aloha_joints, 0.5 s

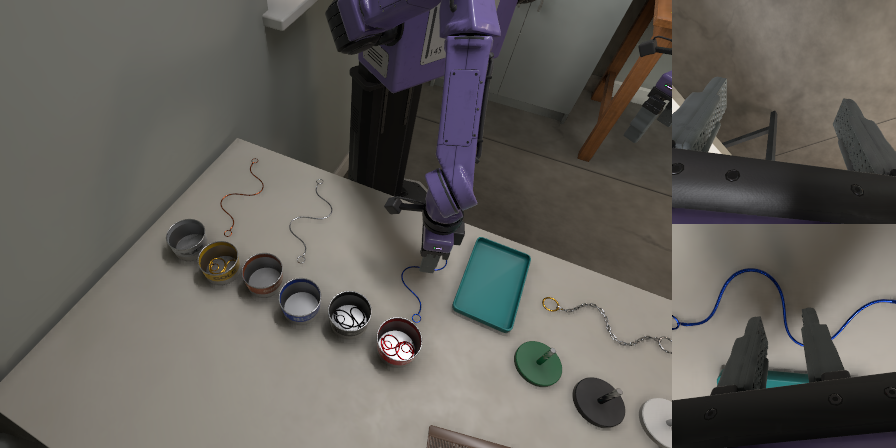R joints 135 -12 -18 104 46 -45 -73, 496 -307 41, 1 0 -100, -79 62 -1, 32. L joints 154 2 9 96 12 -68 29, 521 198 198, 0 0 -100, 0 100 0, 94. Torso joints 697. Camera 799 -687 753, -53 29 -80, 48 88 0
[2.679, 0.028, 0.157, 1.675, 0.216, -1.192, 0.514, 1.00, 2.354, -0.205, -0.314, 1.810, 0.803, -0.786, -1.273, 0.34, 0.697]

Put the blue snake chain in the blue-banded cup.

[2.679, 0.028, 0.157, 1.674, 0.216, -1.192, 0.514, 1.00, 2.329, -0.197, -0.309, 1.801, 0.802, -0.771, -1.279, 0.34, 0.697]
